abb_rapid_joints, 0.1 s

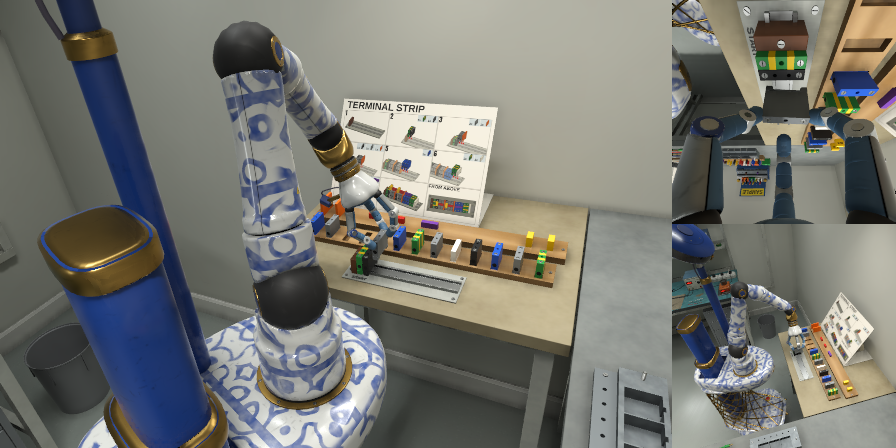R joints -67 17 -32 121 -22 54 60, 392 120 106, 16 -44 -88, 96 -12 24, 41, tips 0 -33 147, 29 22 146, -15 8 142. Torso joints 480. Base. Camera -259 -495 675, 56 65 -51, 72 -68 -9
MoveAbsJ [-66.8,17.2,-32.4,121.5,-22.4,53.5,60.4], vmax, fine, tool0;
g_MoveTo 41.5;
Set_thumb [0.0,-33.5,146.6];
Set_index [28.6,21.7,146.5];
Set_middle [-14.6,8.3,142.0];
Set_torso [480.1];
Set_base [0.0,0.0,0.0];

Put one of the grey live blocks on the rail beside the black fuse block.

MoveAbsJ [-65.8,19.7,-31.7,123.2,-21.7,49.3,60.9], vmax, fine, tool0;
g_MoveTo 26.3;
Set_thumb [0.0,-20.7,142.7];
Set_index [17.9,4.3,141.4];
Set_middle [-14.5,8.3,142.1];
Set_base [0.1,0.0,0.0];
